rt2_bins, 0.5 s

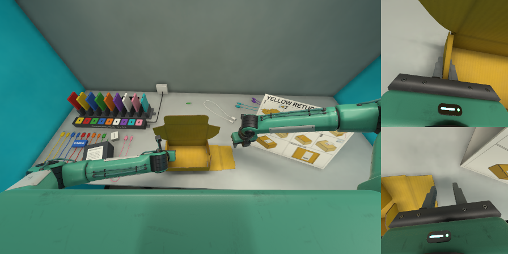R 473 -270 60, 7 -9 -99, 12 -99 10, 40. L 447 131 23, 57 1 -82, 2 -100 0, 9. Base. Head 0 55. Camera 126 -1 734, 57 0 -82, 0 -100 0

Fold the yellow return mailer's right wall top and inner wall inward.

0 130 122 104 126 140 128 162 128 128 128 128 128 128 237 128 128 128 128 128
